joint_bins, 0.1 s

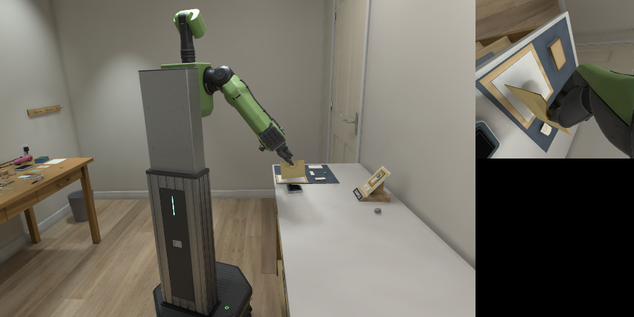R joints -29 44 125 -67 -3, 334 -402 97, 0 -68 -73, 92 29 -26, 0, tips 15 41 124, 16 53 125, 7 45 63, -10 43 56. Torso joints 787. Base. Camera -1149 -761 561, 88 40 -27, 40 -92 -4

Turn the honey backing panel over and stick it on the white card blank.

130 126 126 128 127 1 128 128 128 128 128 128 128 128 128 128 128 128 128 128 128 128
